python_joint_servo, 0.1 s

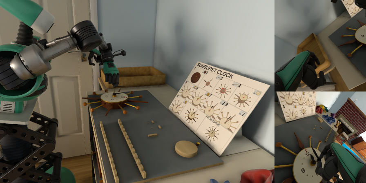R joints 131 -1 -114 83 107 -107 156, 485 3 114, 0 -1 -100, 11 -99 1, 3, tips 18 33 107, 18 56 109, 7 44 63, -10 42 57, -22 42 51. L joints 134 95 -100 138 78 -80 45, 427 298 167, -1 1 -100, -100 -1 1, 13, tips 18 -27 107, 17 -67 108, 6 -44 74, -10 -40 66, -22 -39 59. Torso joints 163. Base. Camera 291 -984 457, 30 89 -34, 95 -30 3
right.servo_j([2.280, -0.021, -1.989, 1.442, 1.871, -1.863, 2.730])
right.gripper.move(0.003)
right.move_thumb(0.018, 0.033, 0.107)
right.move_index(0.018, 0.056, 0.109)
right.move_middle(0.007, 0.044, 0.063)
right.move_ring(-0.010, 0.042, 0.057)
right.move_little(-0.022, 0.042, 0.051)
left.servo_j([2.347, 1.656, -1.754, 2.413, 1.357, -1.388, 0.777])
left.gripper.move(0.013)
left.move_thumb(0.018, -0.027, 0.107)
left.move_index(0.017, -0.067, 0.108)
left.move_middle(0.006, -0.044, 0.074)
left.move_ring(-0.010, -0.040, 0.066)
left.move_little(-0.022, -0.039, 0.059)
torso.move(0.163)
base.move(0.000, 0.000, 0.000)

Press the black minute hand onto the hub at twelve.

right.servo_j([2.280, -0.016, -1.989, 1.447, 1.869, -1.859, 2.730])
right.gripper.move(0.000)
right.move_thumb(0.018, 0.037, 0.104)
right.move_index(0.020, 0.049, 0.104)
right.move_ring(-0.010, 0.042, 0.056)
right.move_little(-0.021, 0.041, 0.051)
left.move_index(0.016, -0.067, 0.108)
left.move_middle(0.007, -0.043, 0.074)
left.move_ring(-0.010, -0.040, 0.065)
left.move_little(-0.021, -0.038, 0.059)
